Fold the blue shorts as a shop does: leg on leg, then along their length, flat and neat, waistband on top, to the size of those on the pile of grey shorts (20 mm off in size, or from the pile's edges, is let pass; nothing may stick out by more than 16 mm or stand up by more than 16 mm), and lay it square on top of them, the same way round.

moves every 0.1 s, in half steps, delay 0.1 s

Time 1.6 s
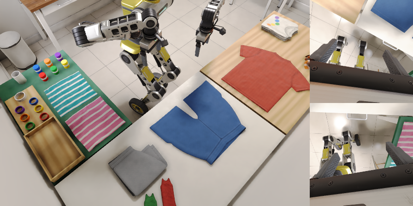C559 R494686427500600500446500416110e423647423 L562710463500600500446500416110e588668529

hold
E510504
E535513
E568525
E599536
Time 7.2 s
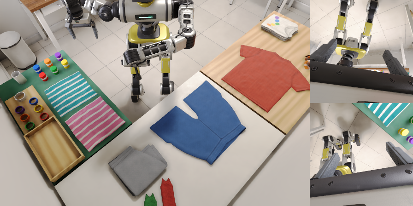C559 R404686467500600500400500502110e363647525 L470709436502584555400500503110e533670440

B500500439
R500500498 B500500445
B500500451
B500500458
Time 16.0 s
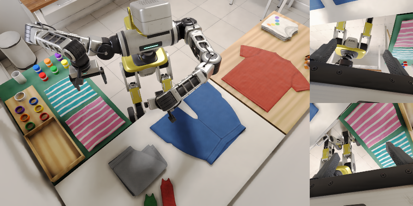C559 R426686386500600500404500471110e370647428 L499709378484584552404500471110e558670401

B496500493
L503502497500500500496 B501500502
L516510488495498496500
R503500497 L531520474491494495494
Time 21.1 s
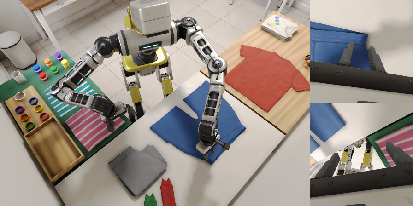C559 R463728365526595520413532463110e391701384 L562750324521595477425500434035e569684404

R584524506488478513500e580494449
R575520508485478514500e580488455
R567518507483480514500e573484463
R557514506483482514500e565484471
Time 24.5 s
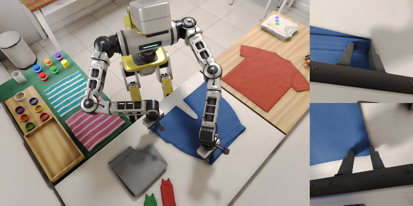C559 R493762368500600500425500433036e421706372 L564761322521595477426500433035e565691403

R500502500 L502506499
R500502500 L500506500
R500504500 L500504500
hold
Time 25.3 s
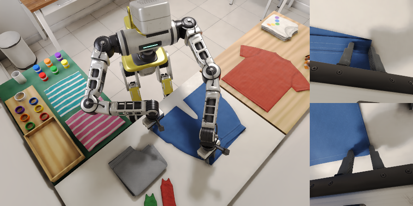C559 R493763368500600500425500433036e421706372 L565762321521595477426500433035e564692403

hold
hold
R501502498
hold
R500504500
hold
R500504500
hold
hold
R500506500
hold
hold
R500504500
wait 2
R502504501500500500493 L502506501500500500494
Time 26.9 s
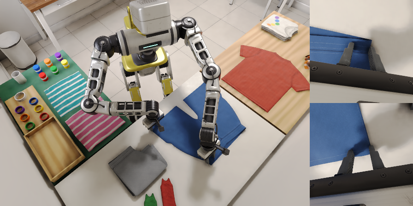C559 R493763368500600500425500433036e421706372 L565762322521595477426500433035e564692403

R503506503 L504506501
R503504503500500500496 L505508504499500502490
R505504504 L505508504
R505506504500500500495 L505508504500500500497
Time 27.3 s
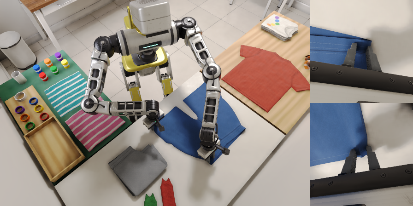C559 R494763368501600500425501433025e421707372 L565762322521595477426500433023e565692404

R505506506 L507508506
R505504506500498500495 L507508506500500500494
R505506506 L507508504
R503506505499500502495 L507508504502500501495
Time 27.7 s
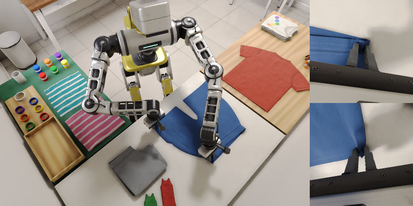C559 R495763369501600500426501433015e422707372 L566762323521595476425499433015e567692404

R505506506 L508508507
R505506506502500501497 L508508507500498500497
R505506506
L507508504
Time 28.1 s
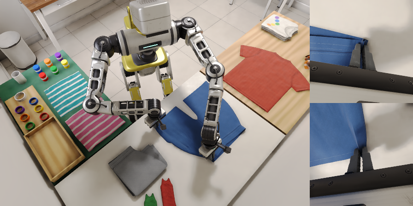C559 R496763370501600500426500433006e424707372 L567762324521595476426499433007e569691405

hold
R501506502
hold
hold
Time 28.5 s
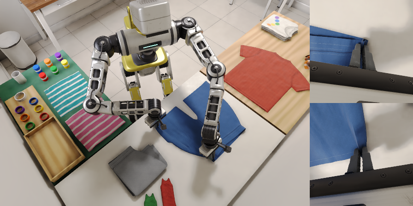C559 R496763370501600500426500433006e424707372 L567762324521595476426499433007e569691405

hold
hold
hold
hold
hold
hold
hold
R499504502
hold
R499506502
hold
L504506501
hold
L504508501
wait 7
L504506501
R499504502
L504508501
R499506502
hold
hold
hold
hold
hold
R499508502
hold
R499506502 L504506501
hold
L504508501
hold
hold
hold
R499508502
hold
hold
R499506502
hold
hold
hold
L504506501
R499508502
L504508501
R499506502
hold
hold
R501494502499500502500 L506498502
R505480506 L507490504501502498500
R508468509499500502500 L507484504498502499500
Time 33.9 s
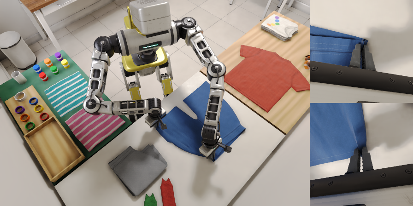C559 R496762370500600499425500433006e424707372 L567762324521595477426500433006e570691405

R510462509498500501500 L505478504496500501500
R510460509 L507476504495500503500
R511458512498500499500 L508476507495500503500
R517456513496500499500 L510474507
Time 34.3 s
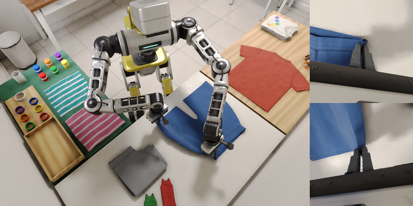C559 R498754372500600498425499433006e426703371 L569757325520594474425497434006e575688407

R518454516 L510474507495500503500
R520454518498500499500 L510474509493500502500
R523454521496500499500 L513474512495500503500
R527454523e534458491 L515474513495500503500
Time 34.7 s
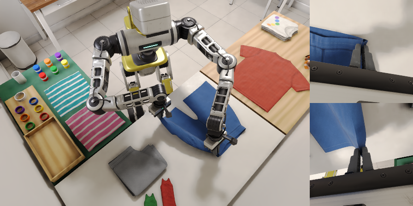C559 R503742377501600495425497433006e432698369 L571751328518594470425493434005e582684412

R528456525496500501500e536452492 L517474513493498502500
R530456526e539456495 L517476513493498502500
R529458527496500499500e534454498 L516476515495500503500e527484523
R531462528496500499500e537456501 L518478516494500505500e528480525
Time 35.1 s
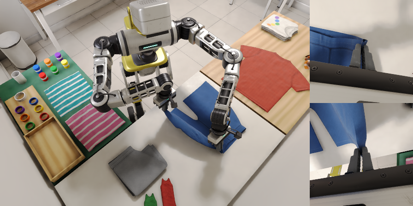C559 R509734382501600493425496434006e439690368 L575746330517592466426489434005e588682415

R533462531496498499500e543464504 L518478516493500504500e528484525
R535466531 L520482516495500503500
R535466531496500499500e539456508 L518482516495500503500
R535470531496500499500e541454510 L520482516493500502500
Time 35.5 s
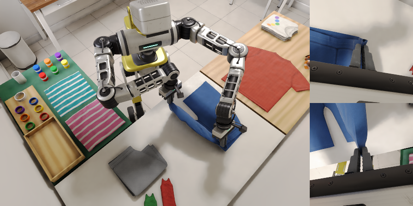C559 R516726388501600490426494433006e447682368 L579741334514591462426484434006e594678421

R535474531496500499500e540470512 L520484518493500502500
R535478531498500499500e544480515 L520488518495498503500
R533478529498500499500e545480517 L518488516495498503500
R531480528496500499500e539486516 L519488514495500503500
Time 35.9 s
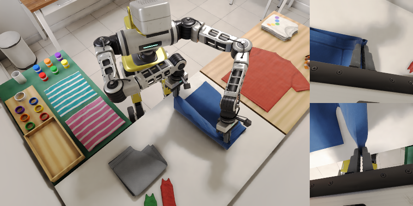C559 R525720395502599487426493434006e459673372 L583738338513589457427479435005e600677429

R529486527e540486518 L516492515495500503500
R528488525498500499500e532476518 L517494513
R526490524498498499500e528466519 L515494513498500501500
R523494521498498499500e524472518 L512496510498500501500
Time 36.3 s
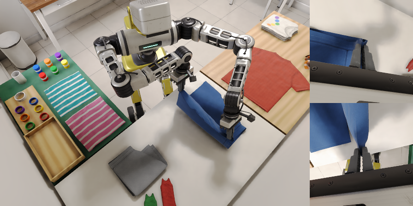C559 R531717401502599485426492433006e466669376 L587736341511589455428476435005e603677434

R518496516498500499500e519490512 L510498509496500501500
R510498509e512496508 L507500504
Re505496504 L504500501
hold
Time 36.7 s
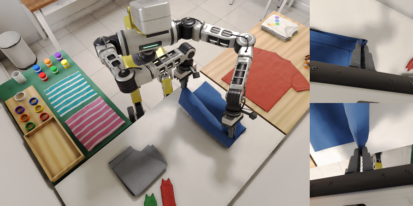C559 R533716403502599484426491434006e469667378 L588736342511588453428475436005e605677436

hold
hold
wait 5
L498500499
R498498499 L497500497 B500500502
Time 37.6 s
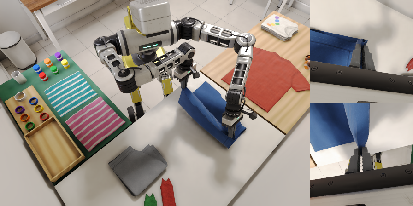C559 R533716403502599484426491434006e469667378 L588736342511588453428475436005e605677436

L497500495 B500500504
R497500497500502500500 L497500495 B500500505
R497500497 L495500494500502500500 B500500507
R495500496500502500500 L492500493 B500500509
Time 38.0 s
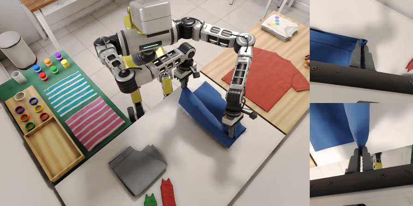C559 R534716403503599484426491433006e469667377 L589736343511588453428475435005e605677436

R495500496500502500500 L488500490500502500500 B500500511
R491500495500504500500 L485500487500504500500 B499500512
R490500492500504500500 L482500484500504500500 B499500514
R488500492500504500500 L481498483500504500500 B500500515
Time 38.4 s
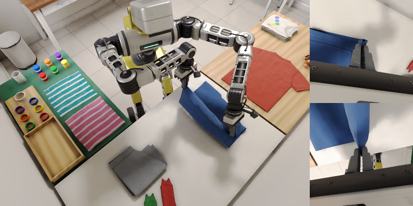C559 R534716404503599484427491432006e471667376 L590736344512588454429475434005e604677438

R489500490499506502500 L478500479500504500500 B500500517
R487500489499506502500 L474502478500506500500 B500500518
R485498490500506500500 L473500477500506500500 B500500519
R484498487500506500500 L470500473498506499500 B500500520
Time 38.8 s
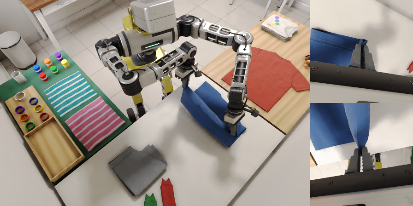C559 R535716405503599484428491431006e473667374 L592736345512588454430475433005e603677440

R484500487500508500500 L467500471498508499500 B499500521
R482500486500508500500 L467500470500508500500 B499500522
R481500485500508500500 L466498469500508500500e477494468 B500500523
R481500484500508500500 L463500467500508500500 B500500523
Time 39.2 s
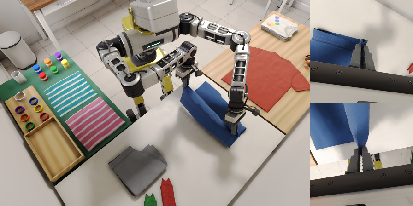C559 R536716405503599484428491431006e476667371 L593736346513588454430475433005e600678442

R481500484500508500500 L463500466500510500500 B500500523
R479500484500510500500 L461500466500510500500 B499500524
R479500484500510500500 L460500465498508499500 B499500524
R479500484499510502500 L461500464498508499500 B499500524
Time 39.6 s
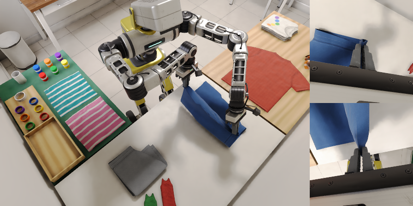C559 R536716405503599484428491431006e478667369 L593736347513588454430475433005e598678442

R478500482499508502500 L460500465500510500500 B500500524
R478500482500508500500 L459500463500510500500 B500500524
R479500482502510501500 L460500462500508500500 B500500524
R479498484502510501500 L460500463500508500500 B500500524
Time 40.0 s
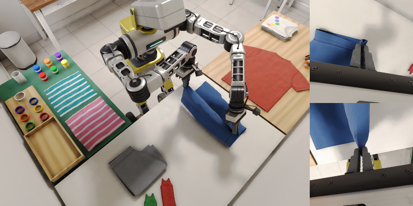C559 R536716405503599484429491430006e481667366 L593736347513588454431475433005e594679443

R480498484500510500500 L461500465500510500500e470498467 B499500523
R480500483500508500500 L460500466498510499500 B499500522
R478500483500508500500 L461498466497508500500 B500500521
R479500484500508500500 L461500465499508502500 B500500520
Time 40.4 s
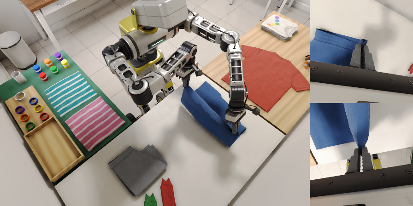C559 R536716406503599484429491430006e484667363 L593735347513588454430475433005e589680444

R481500485500508500500 L465502467500508500500 B500500519
R483500486500508500500 L466500469500508500500 B499500518
R483500486500508500500 L468498470500508500500 B500500516
R483500486500508500500 L470500474498508499500 B500500515
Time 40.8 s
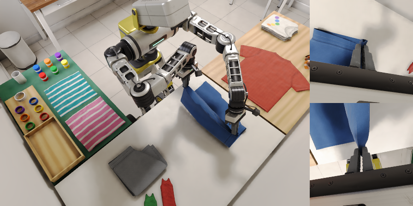C559 R536716405503599484428491431006e486667361 L592736346512588454430474433005e584682443

R484500488500506500500 L472500475499506499500 B500500514
R487498491499506501500 L475500477500506500500 B499500512
R488498492499506501500 L477500478 B500500510
R488500492500504500500 L478500482500504500500 B500500509
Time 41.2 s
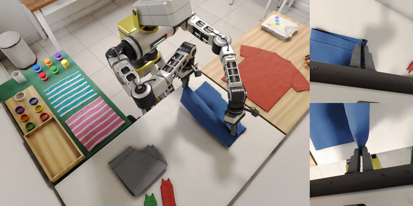C559 R535716405503599484427491432006e487667359 L591736345512588454430475434005e579683442

R489500492501504501500 L483500483500504500500 B500500508
R491500494501504501500 L486500486500504500500 B500500506
R493500496 L486500489 B500500503
R494500494500502500500 L489500492499502499500 B500500502
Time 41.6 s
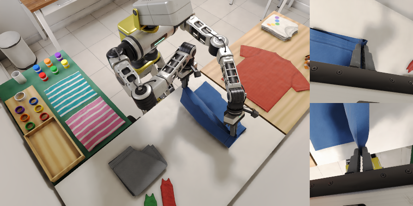C559 R535716404502599484427491432006e487668358 L590736344511588454429475434005e576684441

L493500493499502499500
R499500499500502500500 L494500494500502500500
R496500499 L496500496
hold
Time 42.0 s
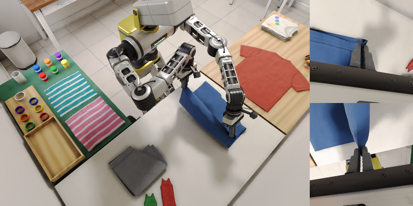C559 R534716404502599484426491433006e487668357 L589736343511588453428475435005e574684440

hold
R501500501
hold
hold
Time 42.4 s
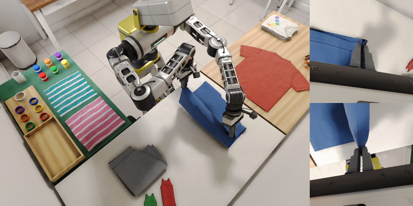C559 R534716404502599484426491433006e486668357 L589736343511588453428475435005e574684440

hold
L500500500
hold
hold
